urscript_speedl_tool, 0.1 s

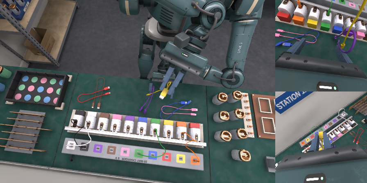R 84 410 159, -40 64 -66, -85 2 53, 15. L 116 743 251, -9 62 -78, -99 1 11, 100. Base. Camera 825, -1 94 34, 100 1 0

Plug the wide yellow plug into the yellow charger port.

speedl(in_tool([0.058, -0.021, -0.062, 0.00, 0.00, 0.00]), a=5) # right
rq_move(255) # right
speedl(in_tool([0.000, 0.000, 0.000, 0.00, 0.00, 0.00]), a=5) # left
rq_move(23) # left
set_base([0.000, 0.000, 0.00])
